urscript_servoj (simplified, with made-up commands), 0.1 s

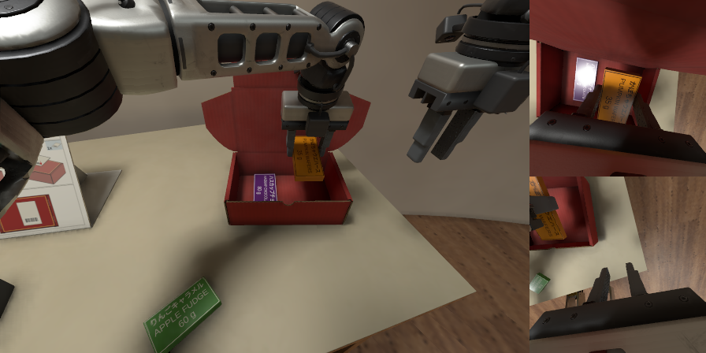R joints 121 70 -90 120 -66 109 -126, 327 -288 205, 1 0 -100, 0 -100 0, 30. L joints 109 -17 -100 58 -77 81 -117, 465 -159 128, 21 -4 -98, -18 -98 0, 54. Torso joints 278. Base. Head -10 42. Camera 122 -14 378, 73 -13 -67, -17 -99 0
right: servoj([2.1080, 1.2258, -1.5765, 2.0997, -1.1536, 1.9007, -2.1980])
right: rq_move(186)
left: servoj([1.9037, -0.2935, -1.7526, 1.0039, -1.3428, 1.4138, -2.0477])
left: rq_move(130)
set_torso([0.278])
set_base([0.000, 0.000, 0.0000])
set_head([-0.1700, 0.7311])

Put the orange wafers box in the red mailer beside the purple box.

right: servoj([2.1092, 1.2260, -1.5756, 2.0997, -1.1524, 1.9019, -2.1975])
left: servoj([1.8596, -0.2948, -1.8189, 1.0331, -1.3544, 1.3430, -2.0155])
left: rq_move(136)
set_base([0.000, 0.000, 0.0001])
